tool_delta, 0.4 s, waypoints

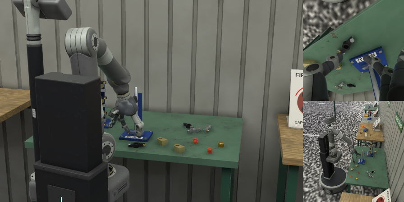R -84 685 1923, 20 96 21, -69 -1 73, 54, tips 0 -41 176, 30 121 160, 0 37 178, -30 123 158. Base. Camera 757, 0 27 96, 100 -1 0

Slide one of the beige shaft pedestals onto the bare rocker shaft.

R513443490515518569490t500505499i500502498m500492499r500499502 B500500500
